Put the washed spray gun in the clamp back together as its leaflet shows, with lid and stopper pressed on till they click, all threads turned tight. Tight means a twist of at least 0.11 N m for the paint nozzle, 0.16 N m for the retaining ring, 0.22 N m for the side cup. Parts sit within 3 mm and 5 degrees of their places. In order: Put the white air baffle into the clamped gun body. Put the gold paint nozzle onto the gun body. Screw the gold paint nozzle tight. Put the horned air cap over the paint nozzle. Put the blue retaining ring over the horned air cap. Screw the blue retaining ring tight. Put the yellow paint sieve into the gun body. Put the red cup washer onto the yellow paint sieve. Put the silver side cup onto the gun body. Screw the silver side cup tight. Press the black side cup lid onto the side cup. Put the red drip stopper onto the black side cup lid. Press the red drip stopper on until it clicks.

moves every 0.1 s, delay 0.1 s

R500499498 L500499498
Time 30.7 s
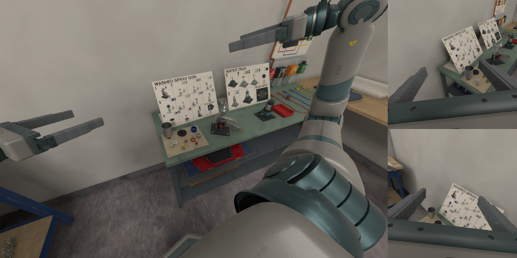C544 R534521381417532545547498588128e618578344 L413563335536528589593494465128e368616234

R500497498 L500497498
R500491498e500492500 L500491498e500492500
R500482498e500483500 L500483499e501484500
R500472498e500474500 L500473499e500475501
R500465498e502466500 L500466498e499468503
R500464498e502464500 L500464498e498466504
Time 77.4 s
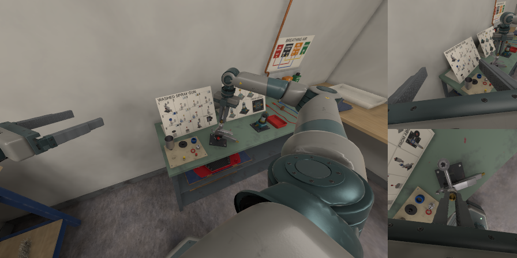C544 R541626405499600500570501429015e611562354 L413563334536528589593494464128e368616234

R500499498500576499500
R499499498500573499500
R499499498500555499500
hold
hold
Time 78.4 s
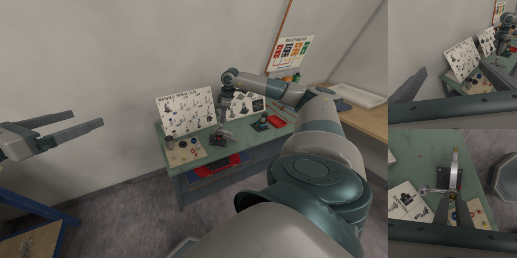C544 R541626405500600500479500402015e610563355 L413563334536528589593494464128e368616234

hold
hold
hold
R501499499500496500500
R501499499500477500500
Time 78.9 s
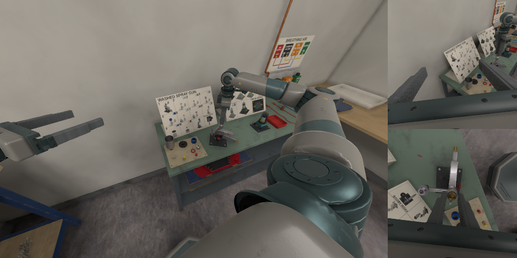C544 R541626405500600500480500402027e610563355 L413563334536528589593494465128e369616234

R501498499500456500500
R500498499500438500500
R500498499500429500500e498497502
R499499499500425501500
R500499499500423501500
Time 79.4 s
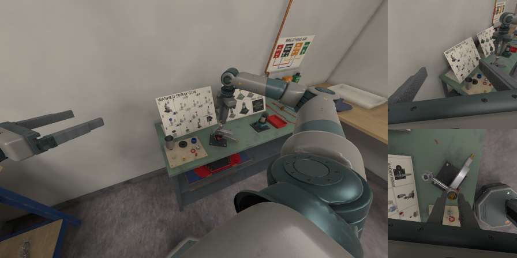C544 R541626405500600500541500409027e610563355 L413563334536528589593494464128e368616234

R500499498500423501500
R500498498500423500500
R500498498500423500500
R500498499500423500500
R500499499500423501500
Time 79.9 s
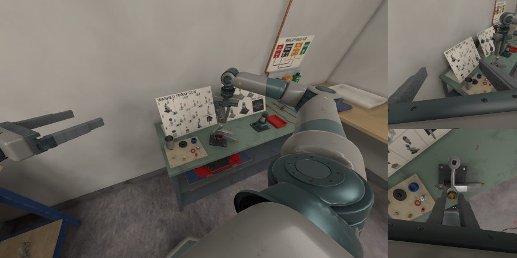C544 R541626405500600500600500496027e610562355 L413563334536528589593494464128e368616234

R500499499500423501500
R500499498500423501500
R500499498500423500500
R500498498500424500500e499498501
R499498499500424500500
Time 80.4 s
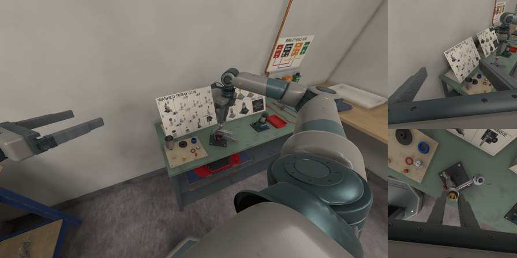C544 R541626405500600500557500582027e610562355 L413563334536528589593494464128e368616234

R499498499500423500500
R500499499500423501500
R500499499500423501500
R500499499500423501500
R500499498500423500500
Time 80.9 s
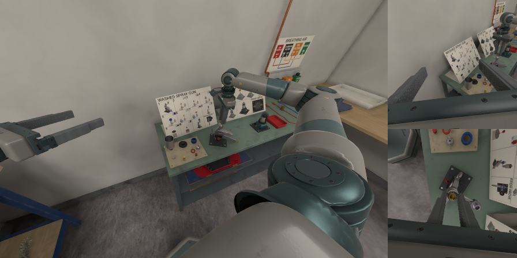C544 R541626405500600500461500592027e611562355 L413563334536528589593494464128e369616234

R499498498500423500500
R499498498500423500500
R500499499500423500500
R500499499500423500500e498498502
R500499499500427500500
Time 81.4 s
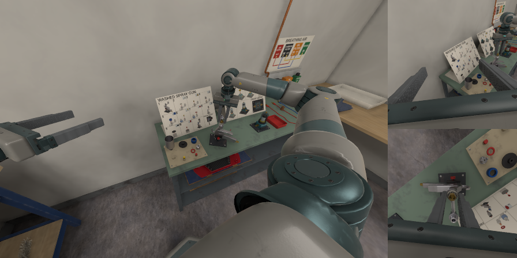C544 R541626405500600500401500516027e610562355 L413563334536528589593494464128e369616234

R500498498500446500500
R500498498500468500500
hold
hold
hold
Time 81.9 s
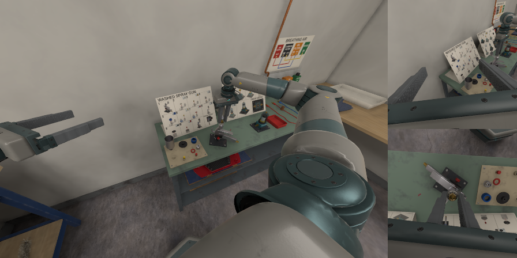C544 R541626405500600500405500469027e610561355 L413563334536528589593494465128e368616234

hold
R499499499500500500473
hold
hold
hold
R500499499500504500500
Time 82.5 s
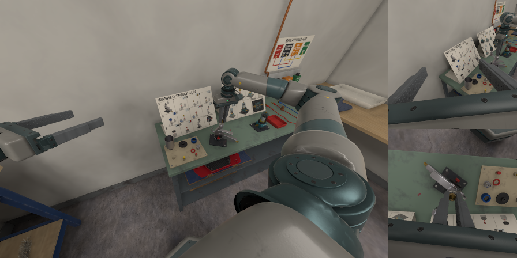C544 R541626405500600500405500469015e610561355 L413563334536528589593494464128e368616234

R500499499500522500500
R500499499500544500500
R500499499500562499500
R500499499500571499500
R500499499500575499500
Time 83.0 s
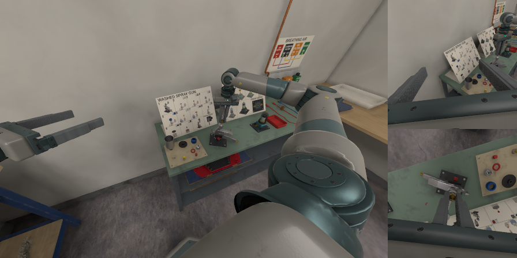C544 R541626405500600500401500511015e610561355 L413563334536528589593494464128e368616234

R500499499500576499500
R500499499500577499500
R500499499500577499500
R500499499500577499500e499499501
R501499499500577499500
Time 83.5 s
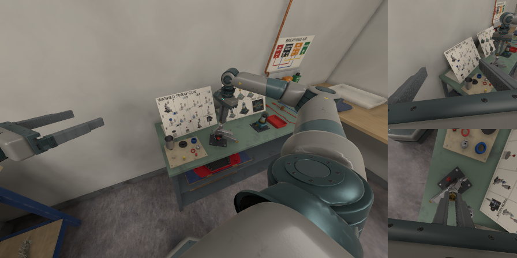C544 R541626405499600499465500594015e610562355 L413563334536528589593494464128e369616234

R501499498500577499500
R501499498500577499500
R501499498500577499500
R500499498500577499500
R500499498500577499500
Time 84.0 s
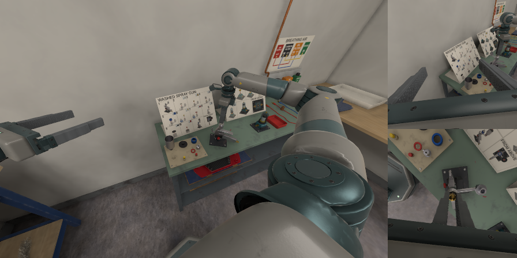C544 R541626405499600500561501580015e611562354 L413563334536528589593494464128e369616234

R500499498500577499500
R500499498500576499500
R500499498500576499500
R500499498499576499500e498499502
R500499498499577499500
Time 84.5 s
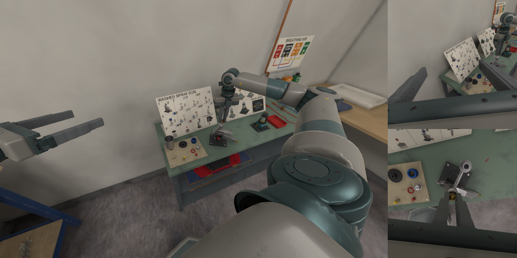C544 R541626405499600500600501502015e611562354 L413563334536528589593494464128e369616234

R500499498499577499500
R500499498500577499500
R500499498500577499500
R500499498500577499500
R500499498500577499500
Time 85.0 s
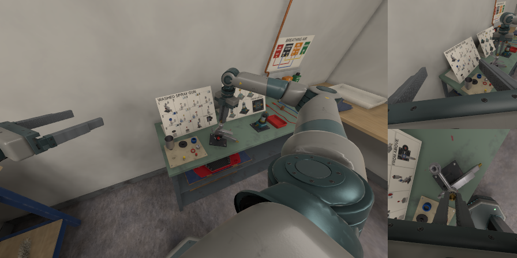C544 R541626405500600500546500411015e610562355 L413563334536528589593494464128e368616234

R500499498500573499500
R499499498500555499500
hold
hold
hold
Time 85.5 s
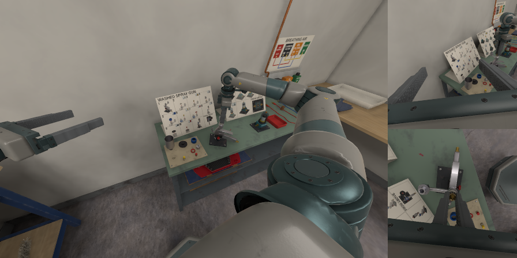C544 R541626405500600500482500402015e610562355 L413563334536528589593494464128e368616234

hold
hold
R499499498500500501512
hold
R500499499
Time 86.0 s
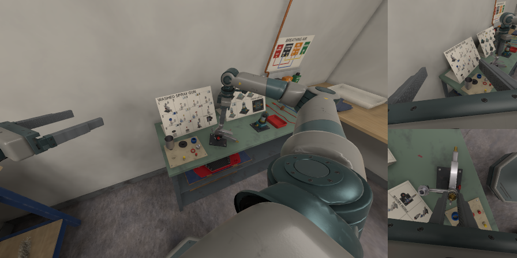C544 R541626405500600500480500402027e610562355 L413563334536528589593494464128e368616234

hold
R501498499500496500500
R500498499500479500500
R500498498500458500500
R500499498500441500500
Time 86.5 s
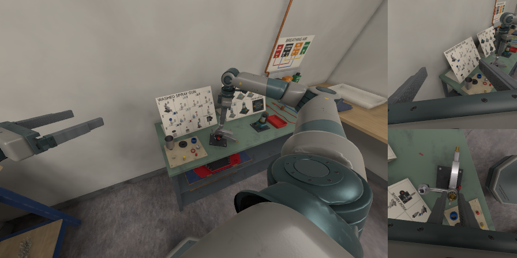C544 R541626405499600500489500401027e610562355 L413563334536528589593494465128e368616234

R500499498500432500500e498497502
R500499499500429500500
R500498499500428500500
R500499499500428500500
R500499498500428500500
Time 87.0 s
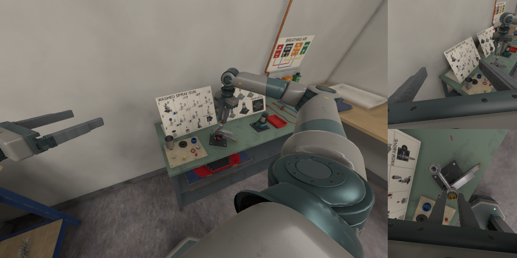C544 R541626405500600500576500435027e610562355 L413563334536528589593494464128e368616234

R500499498500427500500
R500499498500427500500
R500498499500427500500
R500498499500428500500
R500498499500428500500
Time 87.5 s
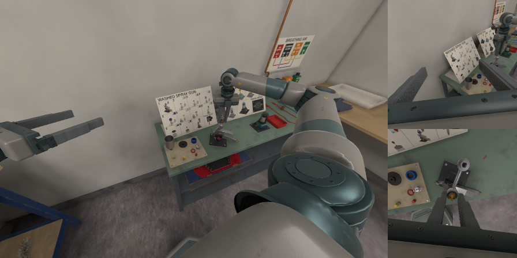C544 R541626405501600500599499515027e610562355 L413563334536528589593494464128e368616234

R500499499500428500500
R500499499500427500500
R500499499500427500500
R500499499499427500500e499498501
R500499498499427500500
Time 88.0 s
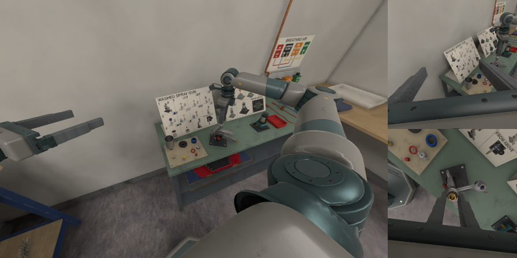C544 R541626405501600501536499593027e610562355 L413563334536528589593494464128e368616234

R500499498499428500500
R499498499500428500500
R499498499500428500500
R499498499500431500500
R500499498500448500500
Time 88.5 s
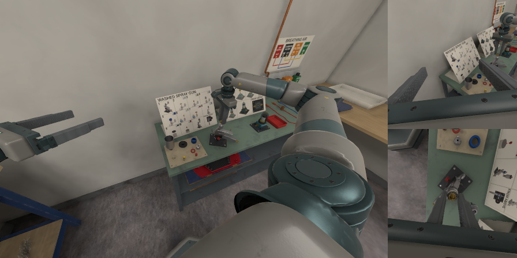C544 R541626405500600501446499584027e610562355 L413563334536528589593494464128e369616234

R500499498
R500499498500486500500
hold
hold
hold
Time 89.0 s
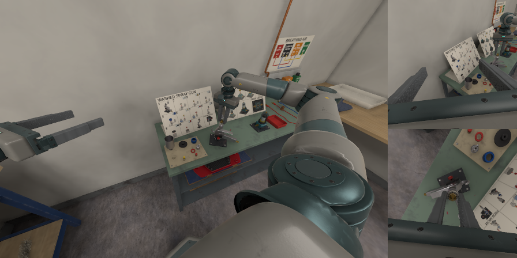C544 R541626405500600501425500566027e610562355 L413563334536528589593494464128e369616234

hold
R500498499500500500473
hold
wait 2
R500498499500504500500
R500498499500523500500
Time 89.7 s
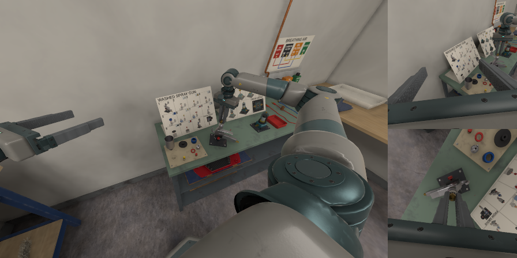C544 R541626405500600501425500567015e610562355 L413563334536528589593494464128e369616234

R500498499500545500500
R500498499500563501500
R500498499501572501500
R500498499501576500500e499499501
R500498499501577500500
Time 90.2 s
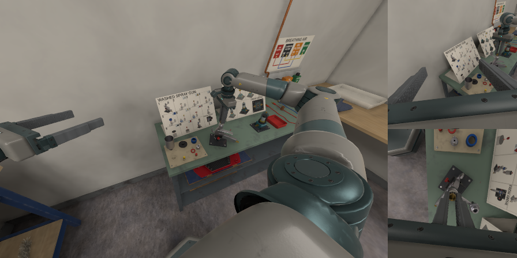C544 R541626405500600501479499598015e610562355 L413563334536528589593494464128e369616234

R500498499501578500500
R500498499501578500500
R500498499501578500500
R500498499501577500500
R500498499501577500500
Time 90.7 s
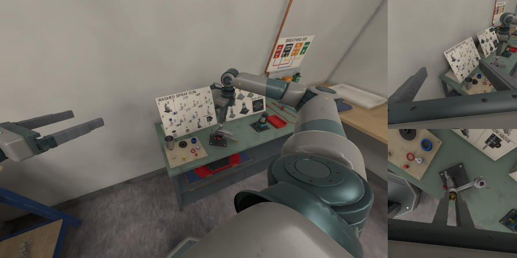C544 R541626405500600500579500561015e610562355 L413563334536528589593494464128e369616234

R500498499501576500500
R500498499501567500500
R500498499501556500500
R500498499501547500500e499499501
R500498499501542500500
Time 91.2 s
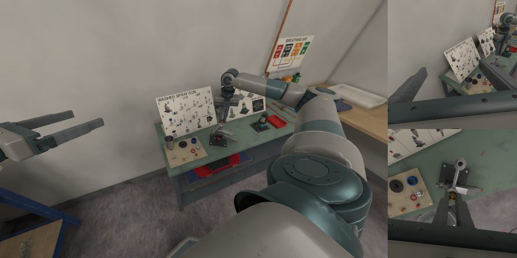C544 R541626405500600500598500481015e610563355 L413563334536528589593494464128e369616234

R500498499501541500500
R500498499501538500500
R500498499501529500500
hold
hold
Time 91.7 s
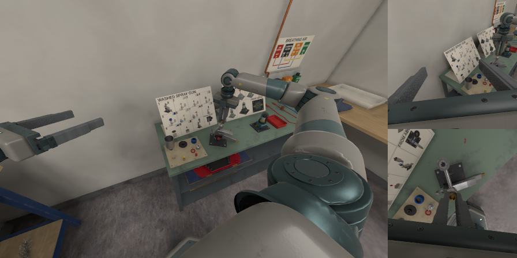C544 R541626405500600501582501442015e610562355 L413563334536528589593494465128e369616234

hold
hold
hold
R500498498500505500500
R500498498500510500500
hold
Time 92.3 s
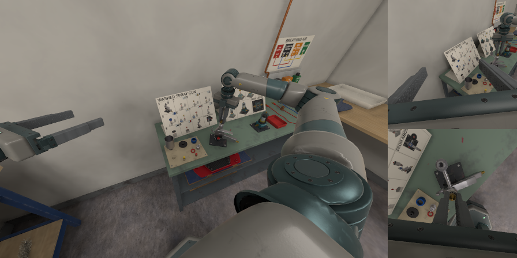C544 R541626405500600501579501439015e610562355 L413563334536528589593494464128e369616234

R500498498500507500500
hold
hold
hold
hold
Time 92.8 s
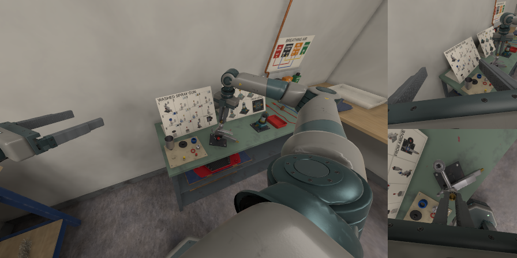C544 R541626405500600501574501433015e611562354 L413563334536528589593494464128e369616234

hold
R500498499500505500500
R500498499500508500500
hold
hold
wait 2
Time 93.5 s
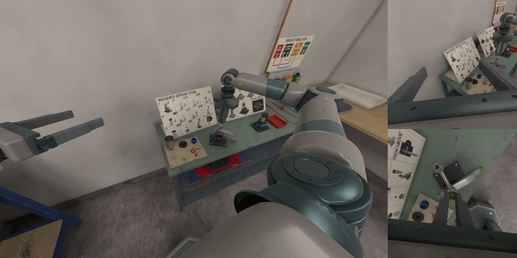C544 R541626405500600501570501428016e610562355 L413563334536528589593494465128e369616234

hold
R500498498500502499513
hold
R500499498500501500500
hold
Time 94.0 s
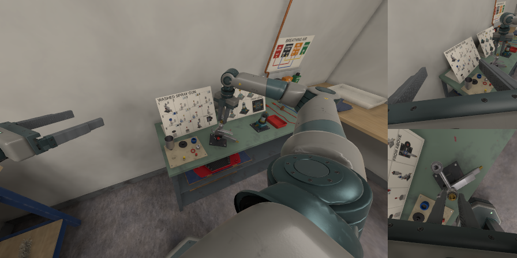C544 R541626405501600501569500427029e610562355 L413563334536528589593494465128e369616234

hold
hold
R500490499500500500509
R497480498501499500500
R487469494503496500500
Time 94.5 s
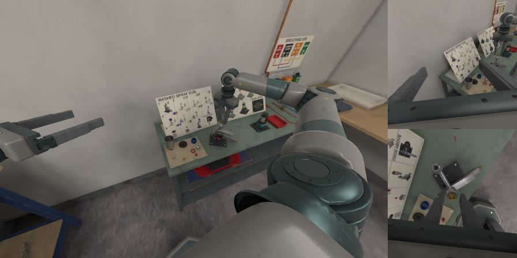C544 R541626405500600501569500427038e610562355 L413563334536528589593494464128e369616234

R473466487506491499500
R457482480510483498500
R444504476514476497500e475509517
R443532476517469495500
R447552479520465493500
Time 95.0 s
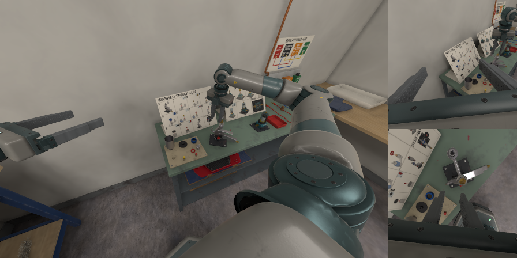C544 R526621399501599514583507444038e604563359 L413563334536528589593494465128e369616234

R453564482521464491500
R456570483520464490500
R459570483518468490500
R462567484516473490500
R472556487512481493500
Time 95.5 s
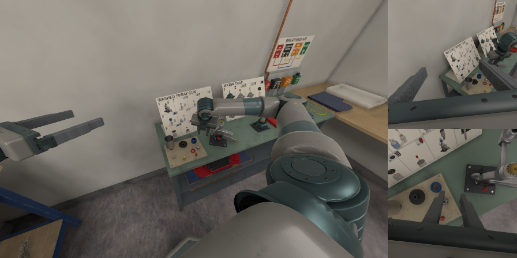C544 R511644394502593537599504484038e596574363 L413563334536528589593494465128e369616234

R482542491e480524503
R492526494e490513501
hold
R499505498500499500500
hold
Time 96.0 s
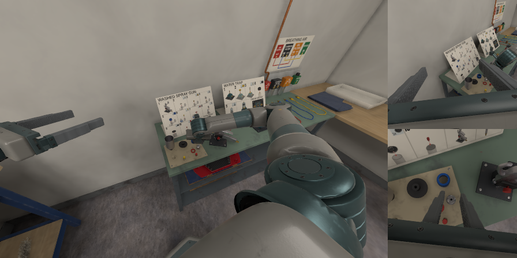C544 R505657391501589545600500497038e588583364 L413563334536528589593494464128e369616234

hold
hold
R500503499
R501509499
R501518499
R501524499
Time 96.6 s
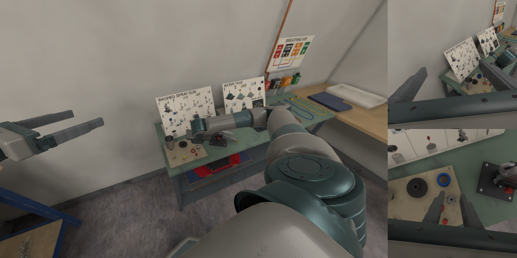C544 R505659391501589545600500497038e588584364 L413563334536528589593494464128e369616234

R500524498
R500520499
R500513498
hold
hold
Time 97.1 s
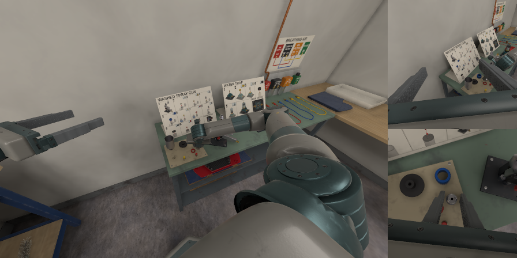C544 R505667391501589545600500497038e587588363 L413563334536528589593494464128e369616234

hold
hold
R500499499500500500481
hold
hold
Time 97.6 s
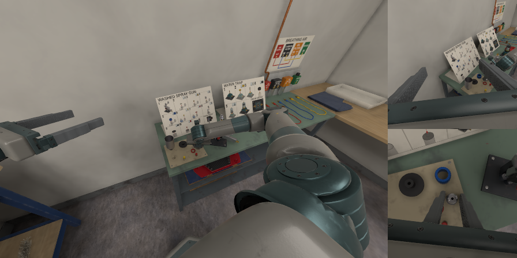C544 R505668391501589545600500497024e587588363 L413563334536528589593494464128e369616234

R500499499
R500499499500500500492
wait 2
R501490499500501500500
R502479500500502500500
R510458503500506500500
R518441507499510500500
R528427510499516500500e515465503
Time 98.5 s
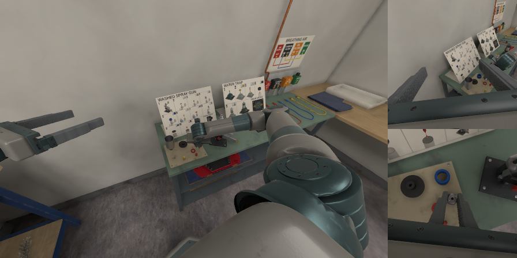C544 R506663391502589545600500495024e588586363 L413563334536528589593494464128e369616234

R534421512499520500500e514461503
R537417513499523500500
R538416513500524499500
R541417515500524499500
R545423516501524499500
